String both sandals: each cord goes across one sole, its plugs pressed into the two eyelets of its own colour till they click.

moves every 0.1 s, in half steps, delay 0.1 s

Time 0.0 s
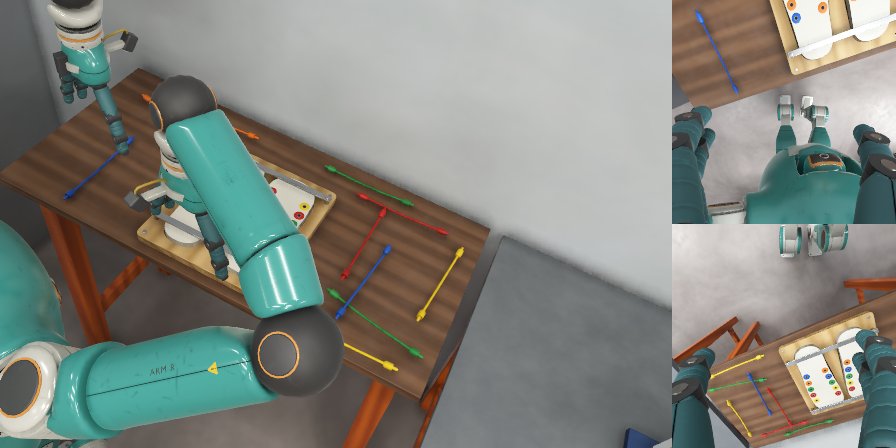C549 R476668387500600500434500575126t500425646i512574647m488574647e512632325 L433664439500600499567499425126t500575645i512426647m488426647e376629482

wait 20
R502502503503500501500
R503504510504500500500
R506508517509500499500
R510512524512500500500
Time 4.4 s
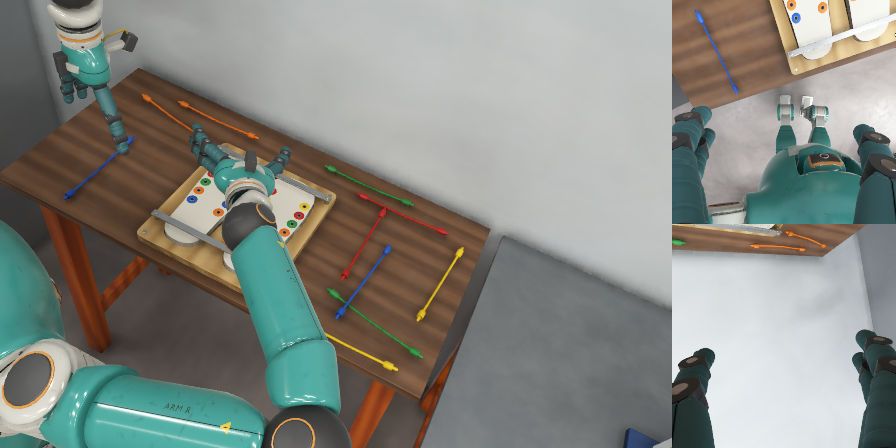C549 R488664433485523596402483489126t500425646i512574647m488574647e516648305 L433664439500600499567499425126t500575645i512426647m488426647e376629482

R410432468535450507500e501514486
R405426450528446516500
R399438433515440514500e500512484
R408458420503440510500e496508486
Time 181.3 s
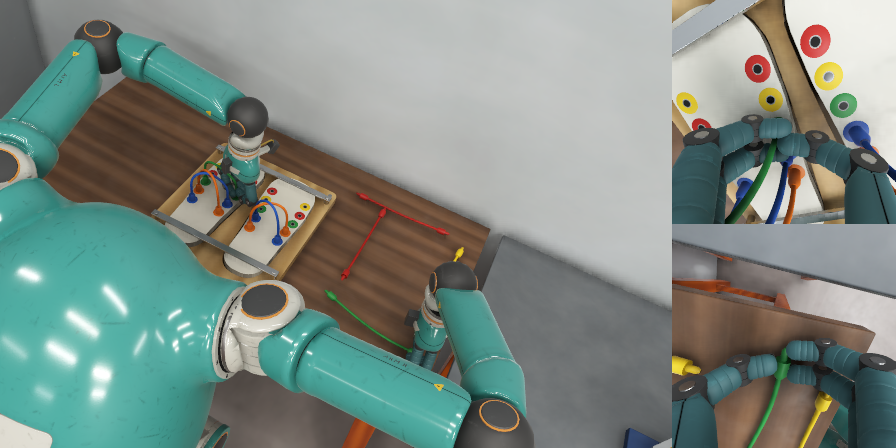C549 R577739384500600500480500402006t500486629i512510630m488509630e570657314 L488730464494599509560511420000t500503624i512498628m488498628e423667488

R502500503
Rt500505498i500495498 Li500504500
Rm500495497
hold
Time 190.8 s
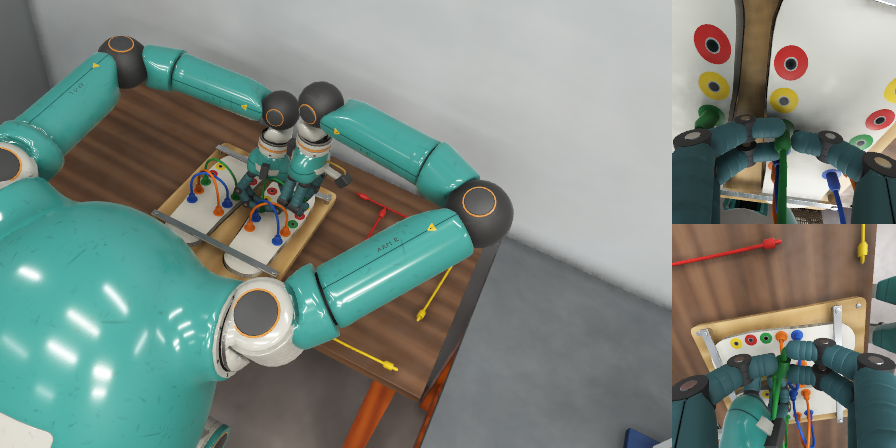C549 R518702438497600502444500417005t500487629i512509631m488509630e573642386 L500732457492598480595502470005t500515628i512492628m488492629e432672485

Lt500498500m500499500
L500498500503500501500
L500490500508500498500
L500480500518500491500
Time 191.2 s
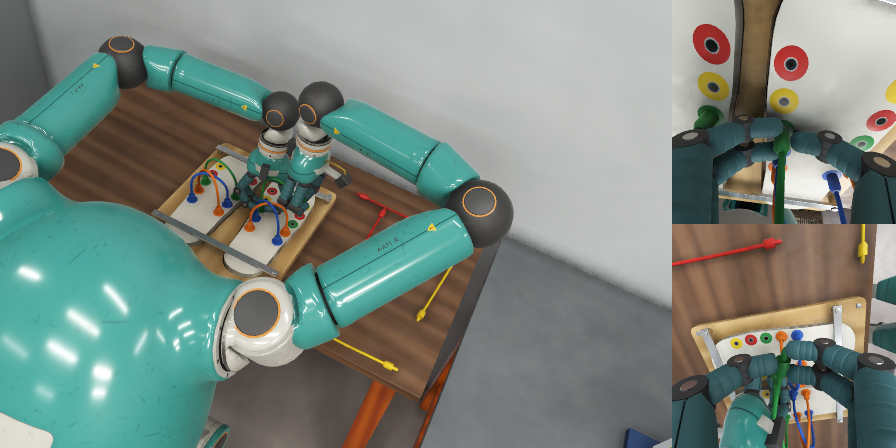C549 R518702438497600502444500417005t500487629i512509631m488509630e573642386 L500732457492598480595502470005t500514628i512491629m488490629e432672485

L499468503531500486500
L498468504529500487500
L498484501515500493500
L500496500
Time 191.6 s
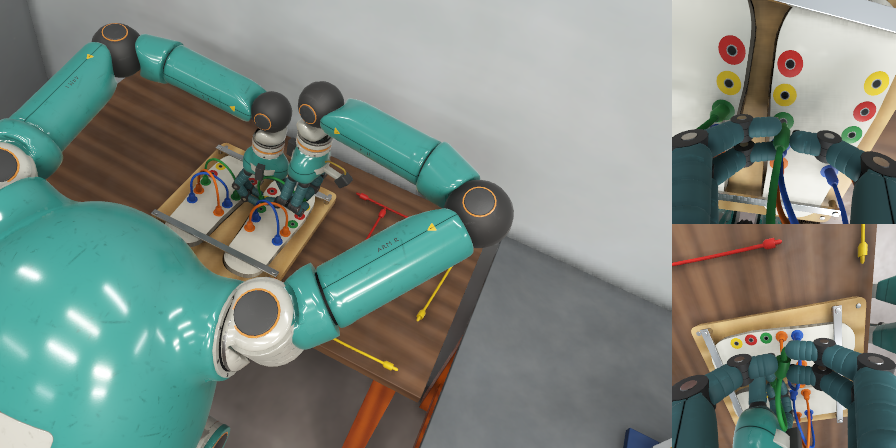C549 R518702438497600502444500417005t500487629i512509631m488509630e573642386 L500727458500600498595500470006t500513628i512490630m488490629e430665485

Li500501499
Lm500501500
hold
Li500502499
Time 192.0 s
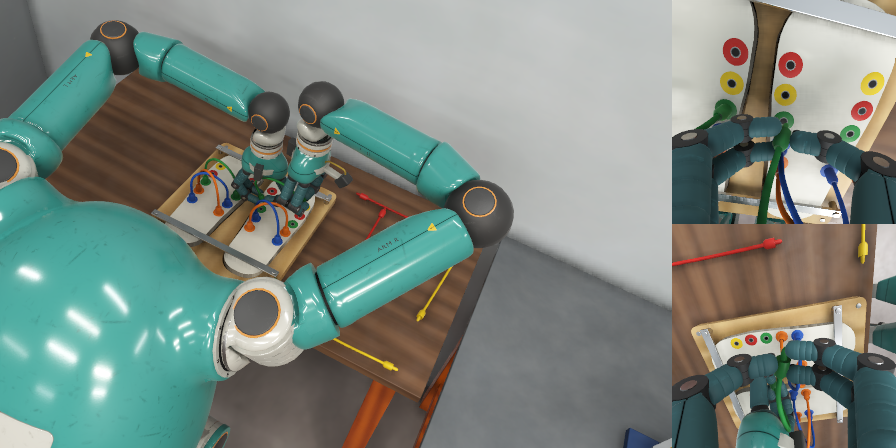C549 R518702438497600502444500417005t500487629i512509631m488509630e573642386 L500727458501600500595499470006t500513628i512490630m488490629e430664485

hold
R498486501 Lt500508502i500491499m500490500
R498456504 Lt500519502i500479500m500481501
R492426510 L500498500t500518502i500479500m500480500
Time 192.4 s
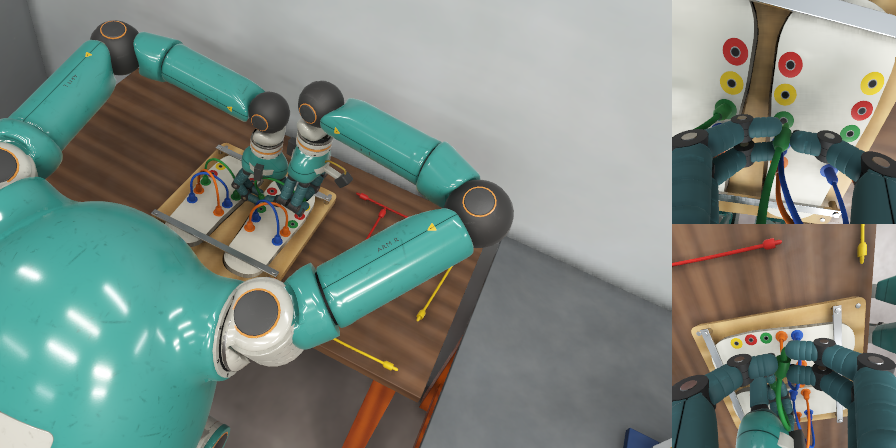C549 R518701438497600502444500417005t500487629i512509631m488509630e573642386 L500727458500600500595499470009t500515628i512489629m488489629e430664485

R488404519499498498500 L500494500t500510501i500488501m500488501
R504396519496494493500e469458511 L500492500i500497501
R538398505491488489500 L498492501
R558432500488484488500 L503484512501498502500t500499499
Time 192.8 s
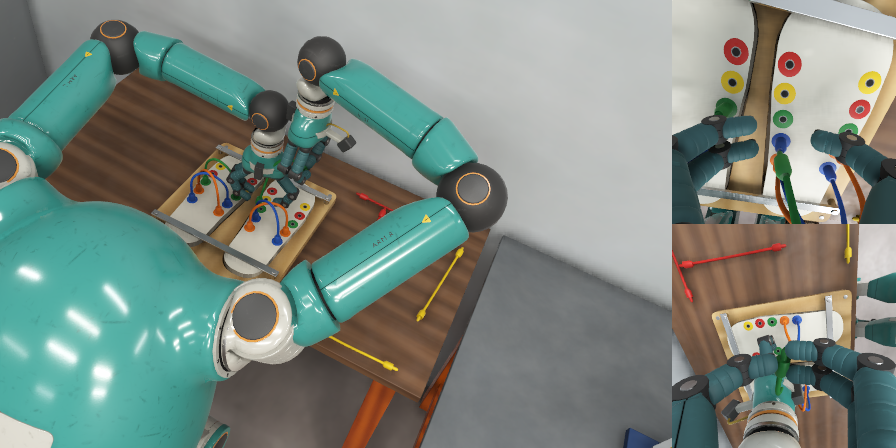C549 R517682441499600501446500416005t500487630i512509631m488509630e568635388 L500726458500600500595500470043t500531630i512470630m488471630e430664485

R560490506486480488500 L512474532
R547530512487484487500 L513464546503484501500
R525540511492490491500 L507454550505460504500
R509528504 L501448541509442507500
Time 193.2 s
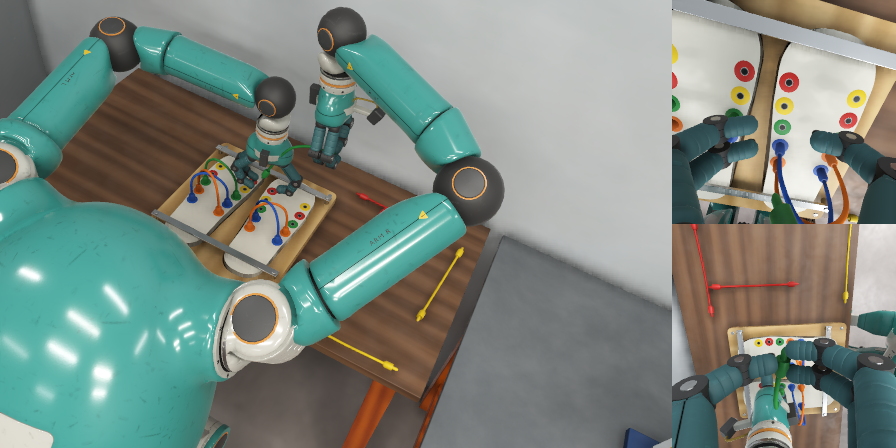C549 R529676442509599492457497410005t500487630i512509631m488509630e568635389 L502720464499600501597501476042t500530629i512471630m488471631e430661484

R502514499 L497452530511434507500
L495458522513438506500
L495464519512446504500e503464486
L498472515508456502500
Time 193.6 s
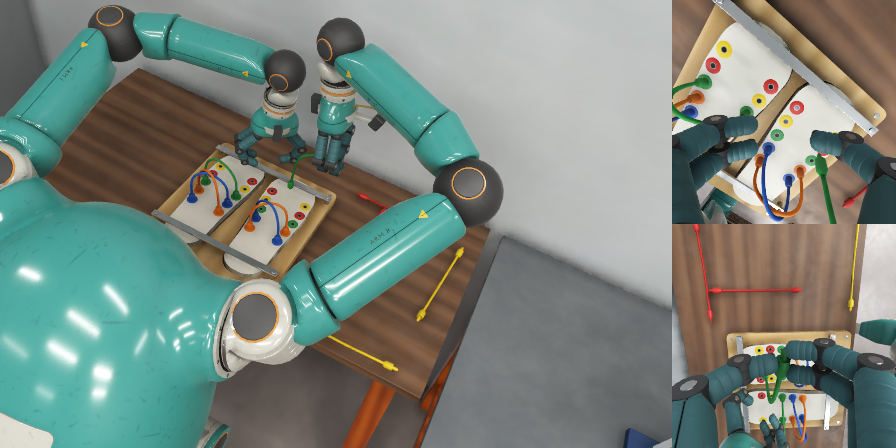C549 R530680443511599491458497409005t500487630i512509631m488509630e568636390 L501710471493600506598506521042t500530629i512471630m488471631e432654482

L497480511507466503500
L498488508505478501500
hold
hold
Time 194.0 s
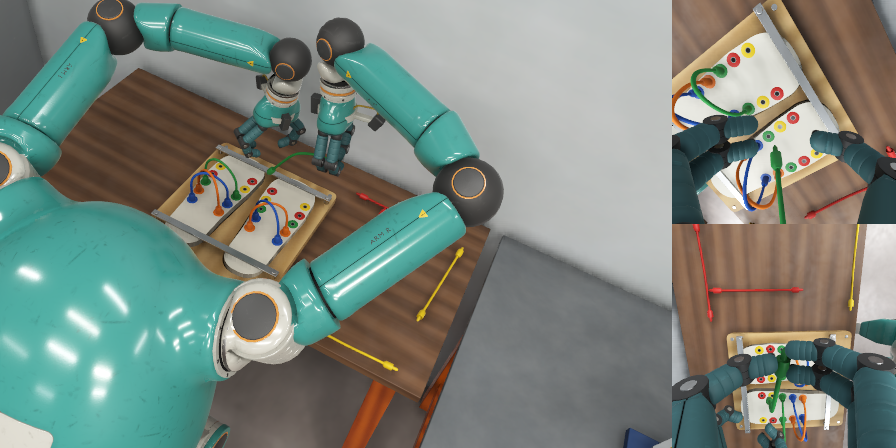C549 R530680443511599491458497409005t500487630i512509631m488509630e568636390 L501705474489599509588505546042t500530629i512471630m488471631e433650480

hold
hold
hold
hold
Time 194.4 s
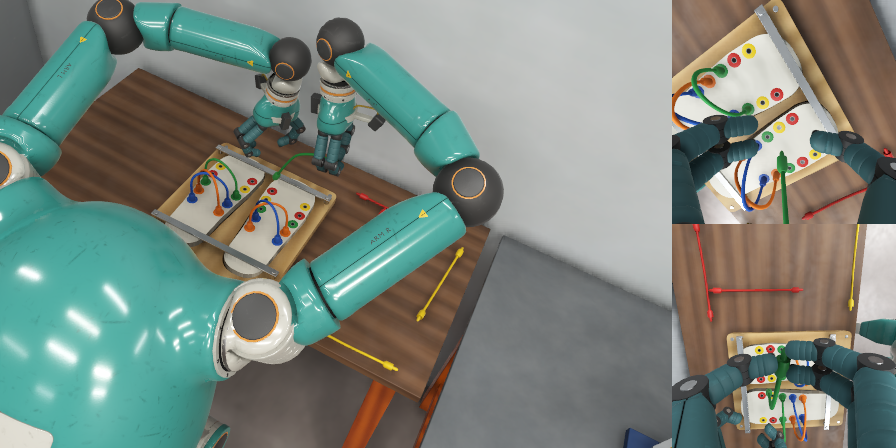C549 R530680443511599491458497409005t500487630i512509631m488509630e568636390 L501705474489599509588505547042t500530629i512471630m488471631e433649480

hold
hold
hold
L509510488495500496500t500496500i500503500m500503500
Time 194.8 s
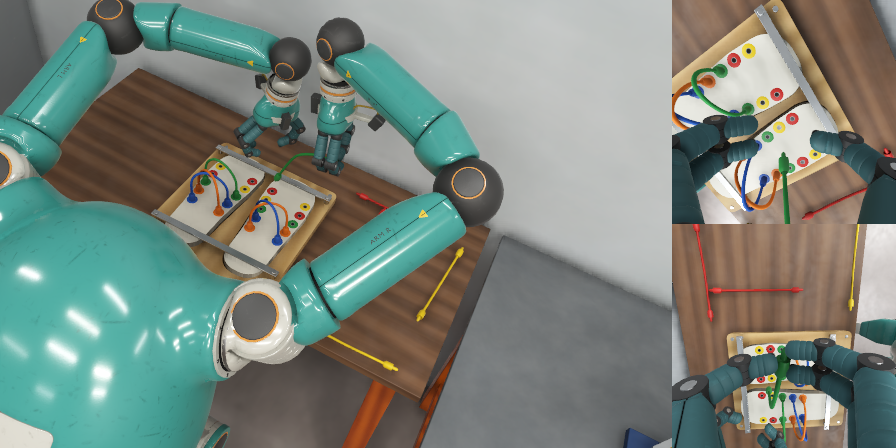C549 R530680443511599491458497409005t500487630i512509631m488509630e568636390 L501705474489599509588505547042t500530629i512471630m488471631e433649480

L518520475493502492500t500495500i500505500m500505500
L523526468491502489500t500495500i500505500m500505500
L523528465491502489500i500505500m500505500
L520526467492502491500t500498500i500505500m500505500
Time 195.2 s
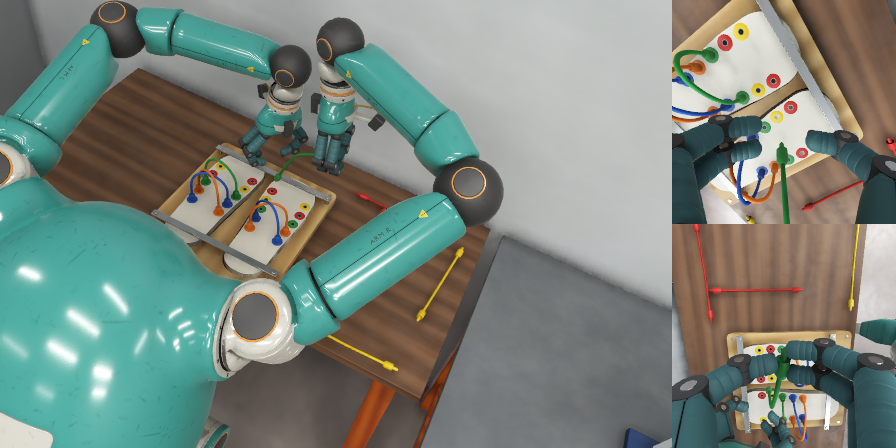C549 R530680443511599491458497409005t500487630i512509631m488509630e568636390 L504708469494600505589503546034t500526629i512475630m488475631e434652480

L516524472494502494500t500498500i500505500m500505500
L513518478t500497500i500505500m500505500
L507512484498500497500t500497500i500505500m500505500
L502506492t500496500i500505500m500505500
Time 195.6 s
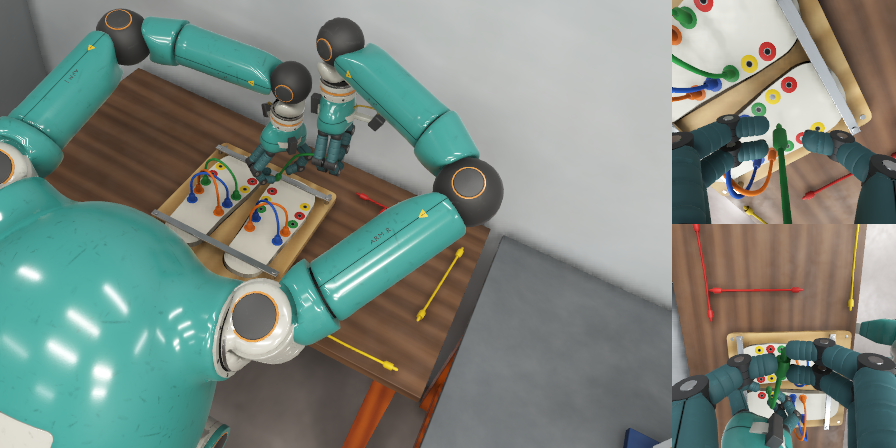C549 R530680443511599491458497409005t500487630i512509631m488509630e568636390 L508713463499600501589500545025t500523629i512481630m488480631e436655481

Lt500496500i500505500m500505500
Lt500496500i500505500m500505500
Lt500496500i500505500m500505500
Lt500496500i500505500m500505500
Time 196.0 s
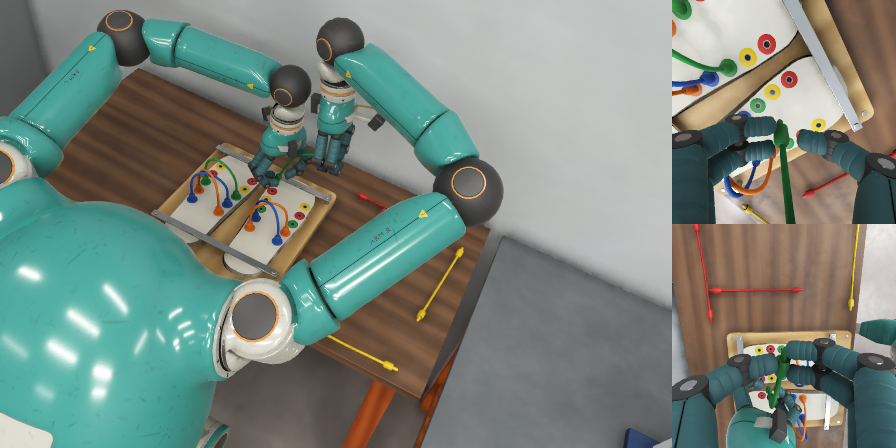C549 R530680443511599491458497409005t500487630i512509631m488509630e568636390 L508714462500600500589500545015t500519630i512487630m488486631e435656481

Lt500496500i500505500m500505500
Lt500495500i500505500m500505500
Lt500500499i500500499m500505500
Lt500499499i500501499m500501499
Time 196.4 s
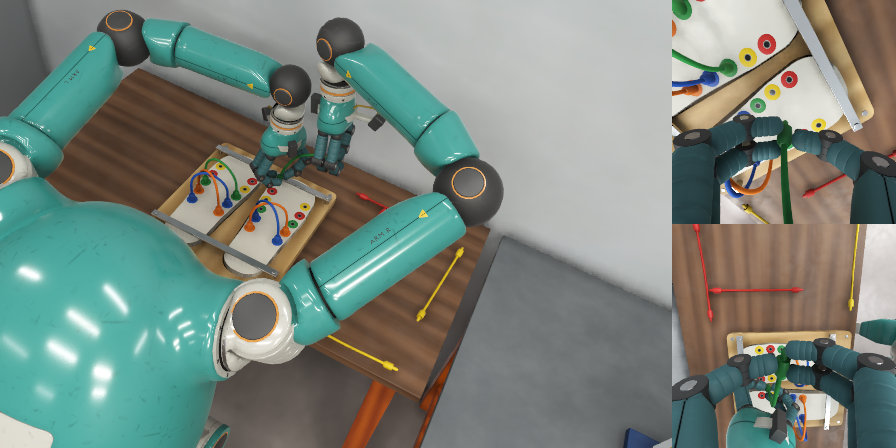C549 R530680443511599491458497409005t500487630i512509631m488509630e568636390 L508714462500600500589500545005t500514630i512492631m488492631e435656481

Lt500496497i500502498m500502497
R499502498 L500500500498504501500m500501498
R491518496502504503500 L495504499497522502500i500503499m500502499
R480538494507508508500 L486508497494542501500i500503499m500503499
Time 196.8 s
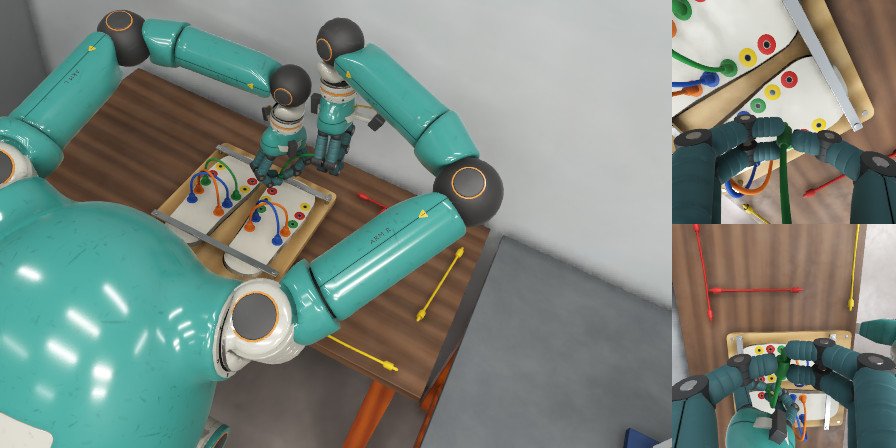C549 R530680443511599491458497409005t500487630i512509631m488509630e568636390 L508714462500600500590500544004t500513629i512492630m488492630e436656481

R470556490511512510500 L479512496489556502500t500496498i500503499m500505498
R464566487511514510500 L476514496487564501500
R466564486511514510500e513514487 L476526491488564500500t500495498i500503499
R469556488509512511500 L479536485488560500500
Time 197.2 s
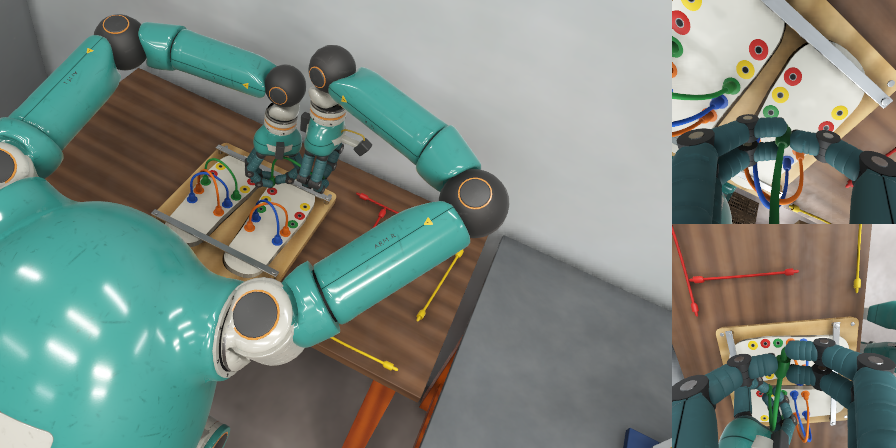C549 R524691441504600497451499413005t500487630i512509631m488509630e571640388 L504717461498600493600503506002t500513628i512494629m488493630e433660483

R476544491507510508500 L484538482490544499500
R484534493504508507500 L490536483495528499500t500496498
R491516496 L495522491497512499500
hold
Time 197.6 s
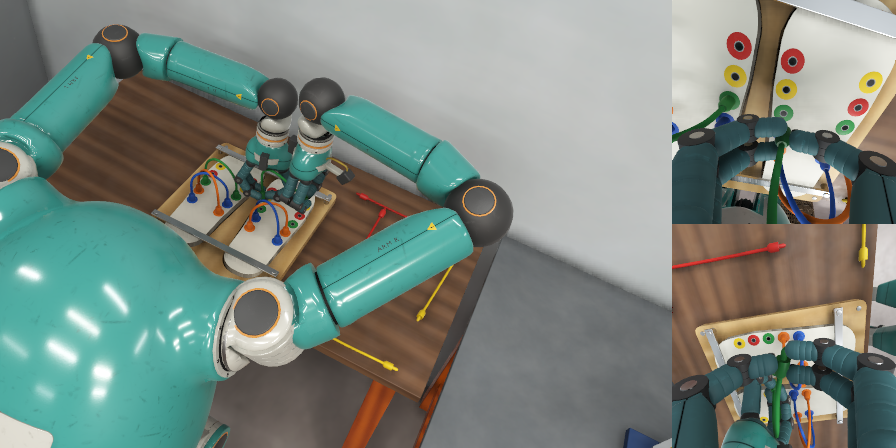C549 R518701439498600502444501417005t500487630i512509631m488509630e574643386 L500724458496599488596501472001t500512629i512494630m488493630e431667485

R498500501 L499500498500500500500
hold
hold
L502512503505500504500
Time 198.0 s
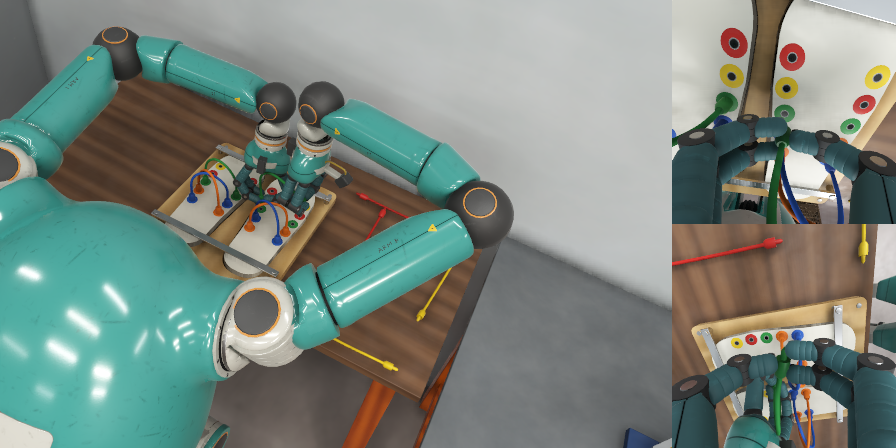C549 R518702439497600502444500417005t500487630i512509631m488509630e574643386 L500726457496599487596501470001t500512629i512494630m488493630e431667485

L503522505510500508500
L502522499507500508500
Rt500505498i500494496 L500514496
L500512496
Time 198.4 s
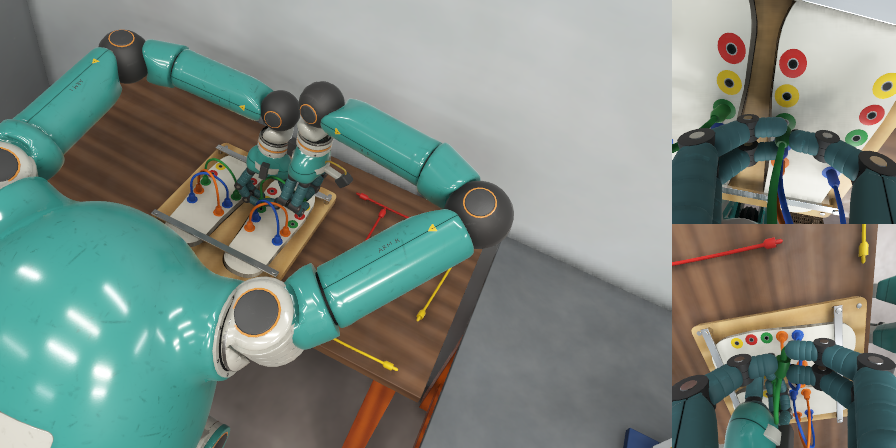C549 R518702439497600502444500417005t500487630i512509631m488509630e574643386 L500729458492599491595505471001t500512629i512494630m488493630e433668484

L502510499
L503512501
L502514499t500496498
L500512500t500495498i500504499m500505498
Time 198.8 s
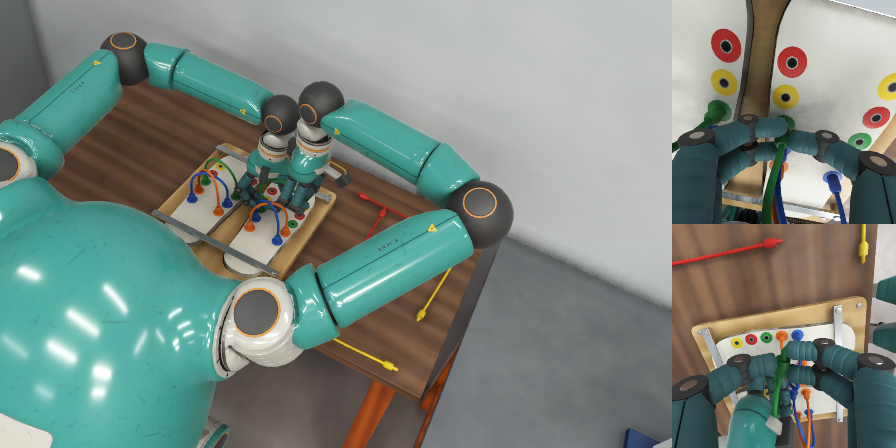C549 R518702438497600502444500417005t500486630i512509630m488509630e574643386 L500731457492599491595506471001t500512628i512494629m488493630e434669484

hold
Lt500495498i500504499m500506498
hold
hold
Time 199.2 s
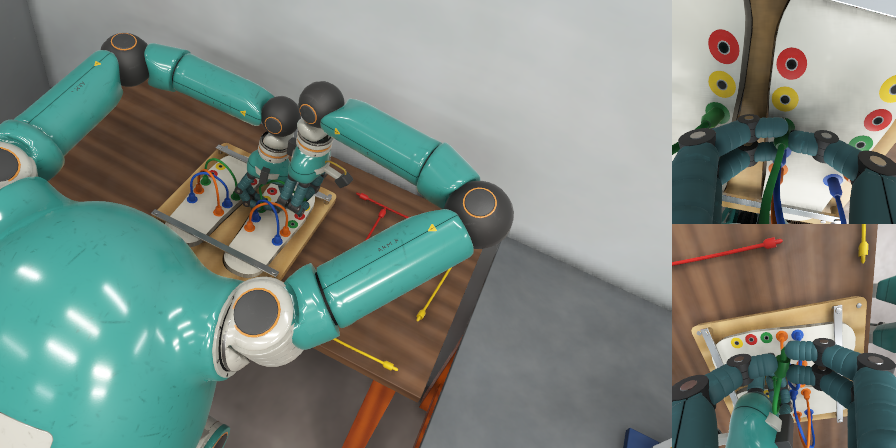C549 R518702438497600502444500417005t500486630i512509630m488509630e574643386 L500731457492599491595506471000t500511628i512495629m488493630e434669484

Lt500497499i500501500m500503499
Lt500500501i500496501m500497500
Lt500503501i500492501m500494500
Lt500503502i500492502m500494501
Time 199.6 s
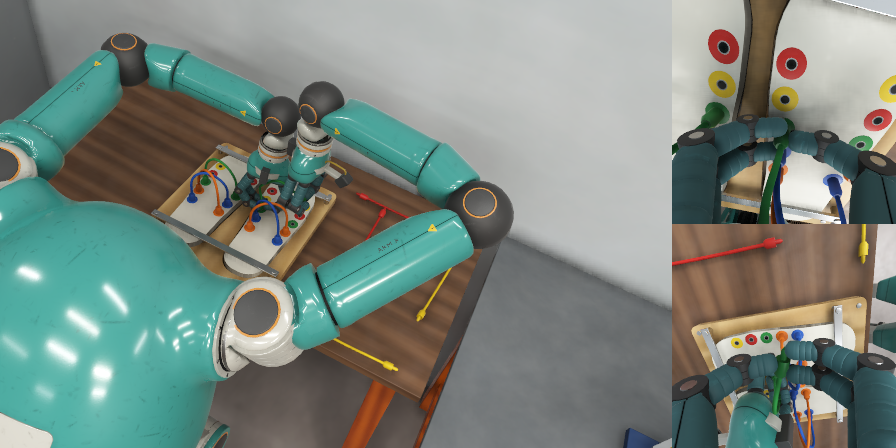C549 R518702438497600502444500417005t500486630i512509630m488509630e574643386 L500731457492599491595506471002t500511628i512494629m488492630e434669484

Lt500503501i500492502m500495501
Li500494502m500496501
L500494500503500498500i500498501m500498501
L501486502507500496500i500501500m500501500
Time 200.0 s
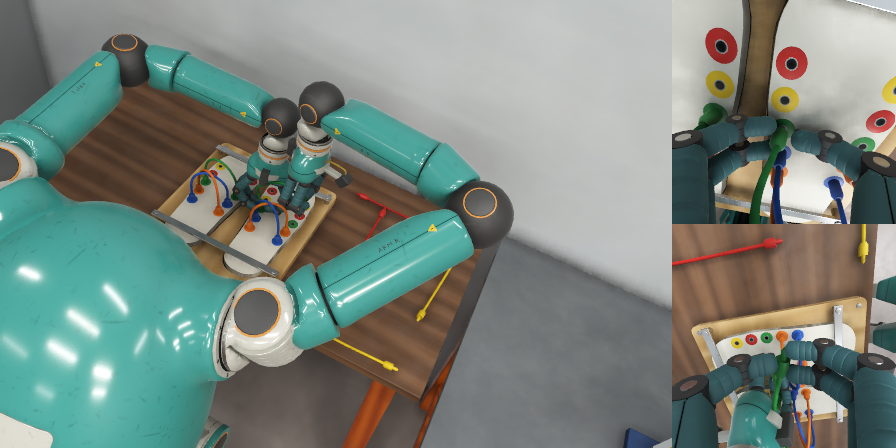C549 R518702438497600502444500417005t500486630i512509630m488509630e574643386 L500732457491599491595506471012t500515629i512485631m488486631e434670484

L501476502510500489500m500501500e489474502
L498470501512500486500e483470503
Re499494498 L497478499510500489500e487480501
hold
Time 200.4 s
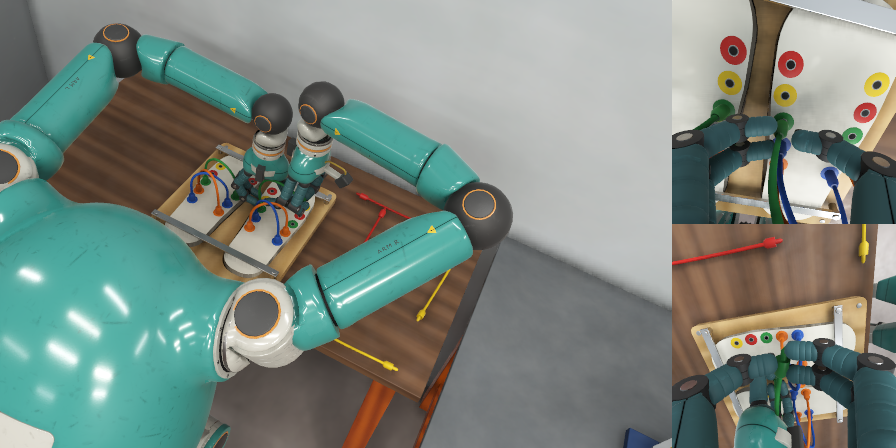C549 R518702439497600502444500417005t500486630i512509630m488509630e574644386 L500727458500600499596500471011t500515629i512486631m488486631e431665485

hold
hold
hold
L497500502504500511500t500496500i500504500m500504500
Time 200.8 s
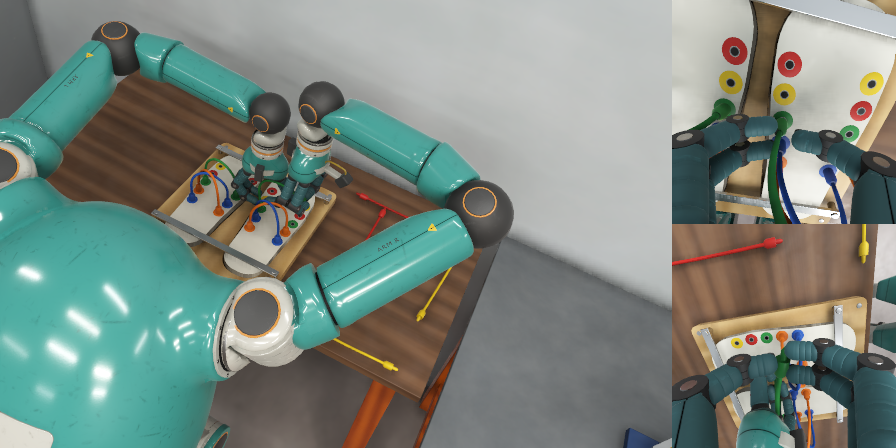C549 R518702439497600502444500417005t500486630i512509630m488509630e573643386 L501727458500600500596500471011t500515629i512486631m488486631e431664485

L494500501506500522500t500495500i500505500m500505500
L497500499505502516500i500505500m500505500
Lt500496500i500505500m500505500
Lt500496500i500505500m500505500
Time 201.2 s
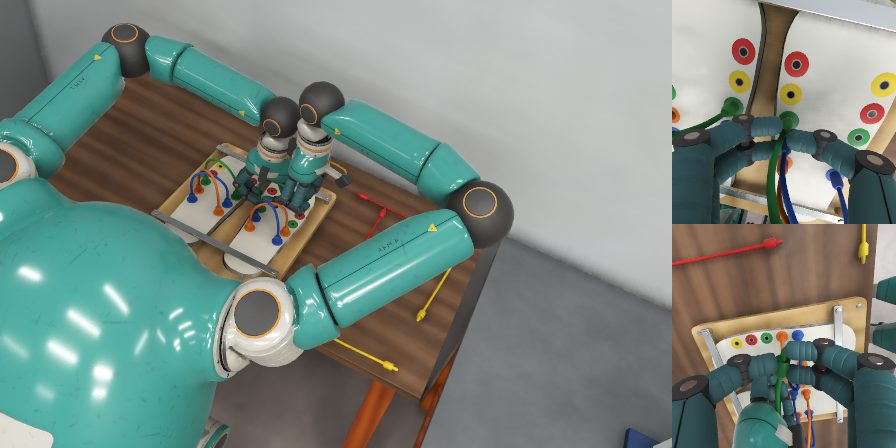C549 R518702438497600502444500417005t500486630i512509630m488509630e573643386 L500727458490599503595511470002t500510629i512491631m488491631e435663483

Lt500496500m500504500
L502508499t500496500i500505500m500505500
L502516499t500496500i500505500m500506500
L504522500t500496500
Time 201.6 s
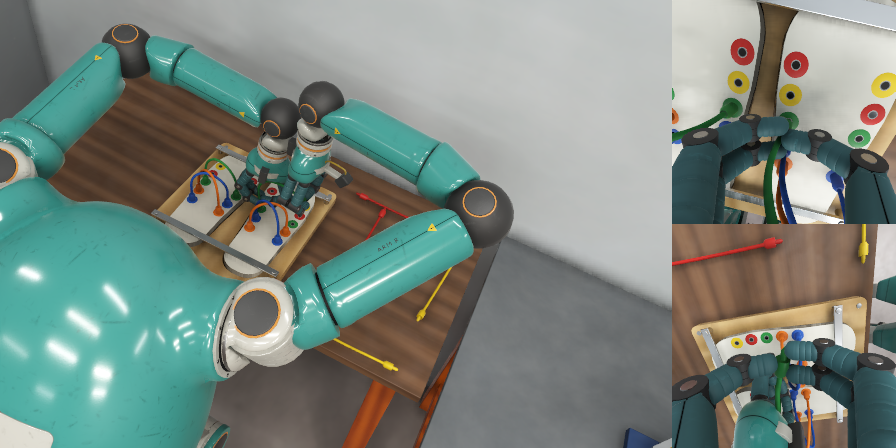C549 R518702438497600502444500417005t500486630i512509630m488509630e573643386 L500727458490599503595510470000t500505629i512496631m488496631e436664483

L507528500t500497501m500503499
L507536500
L503542501
Rt500506496i500495497 L498534501t500503502i500502499
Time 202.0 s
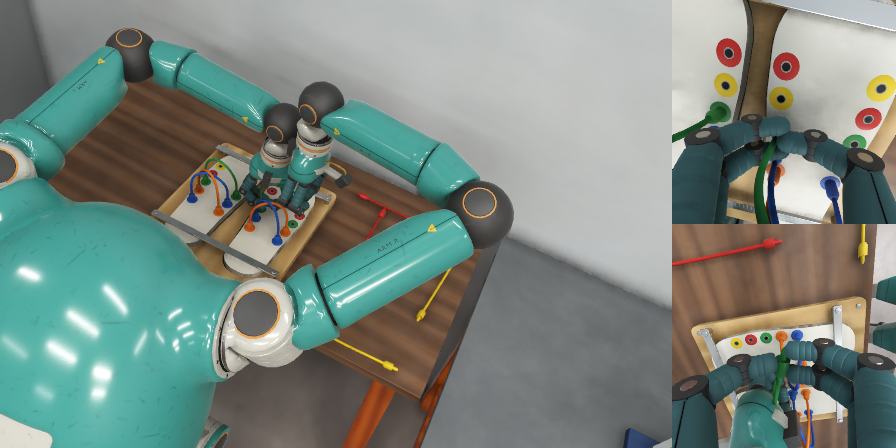C549 R518702438497600502444500417005t500486630i512509630m488509630e573643386 L502730458491600504595510470000t500503627i512497631m488498631e437665482

Lt500501501i500504498m500504498
Lt500499501i500506498m500505498
L498530501t500497501m500505499
Lm500505499
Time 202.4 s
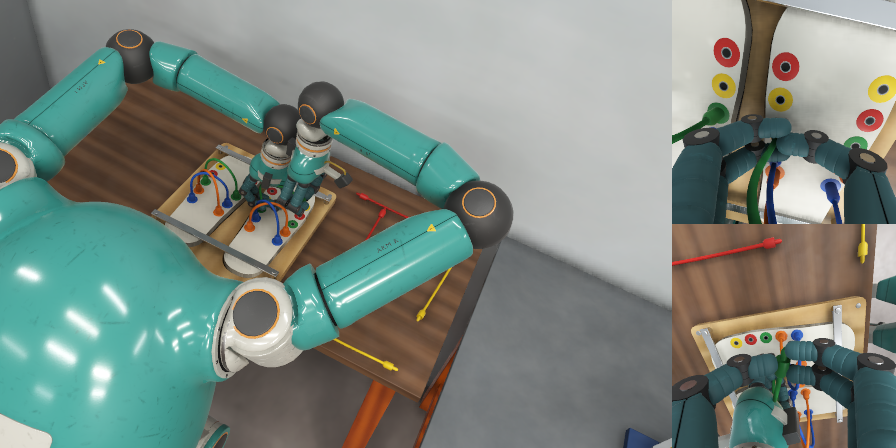C549 R518702438497600502444500417005t500487629i512509630m488509630e573643386 L502730458491600503595510470000t500503624i512498628m488499629e437666482

L496526500t500498501
L497514502t500504504i500499501m500498501
L497500502498498501500t500515506i500487501m500486502
L492488502497498490500t500521507i500483501m500479502
R500500500 L489480502494500483500t500521506m500482502
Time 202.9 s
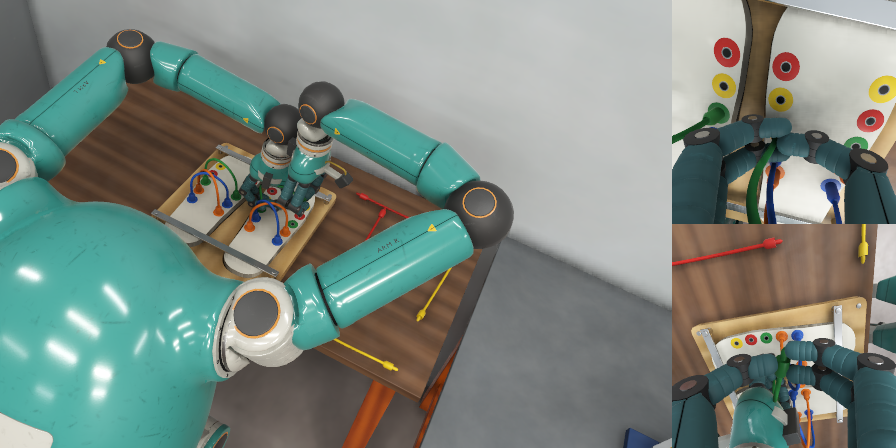C549 R518702438497600502444500417005t500487629i512509630m488509630e574643386 L502730458491600503595510471000t500505625i512497629m488498628e437666482

L493476500496502486500i500487501m500487501
R504502502500496500500 L499476503499500494500
R518506517499478498500 L509474518
R533510536499456498500 L514468538t500500499
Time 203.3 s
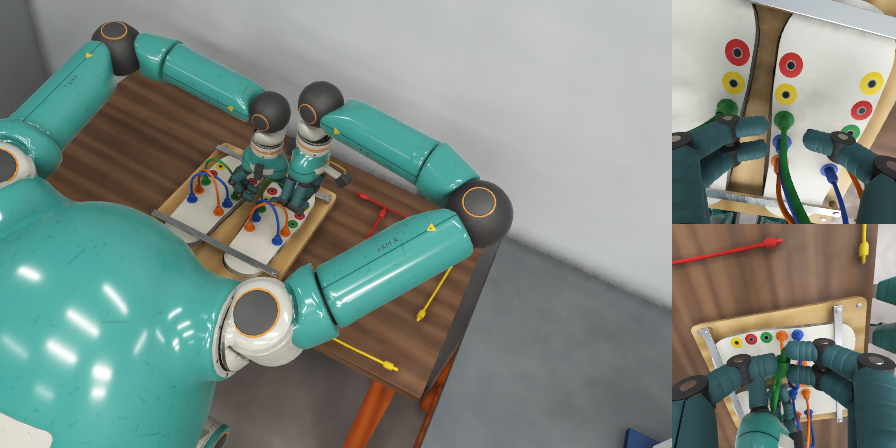C549 R518702439497600502445500416005t500487629i512509630m488509630e574643386 L500725458500600500596500470030t500525631i512478631m488478631e431664485

R543516549497438499500 L513446546
R545522555498430501500 L510424543500504500500
R525536557499430510500 L491424536500520500500
R505550558498432520500e494538541 L474436530500538500500
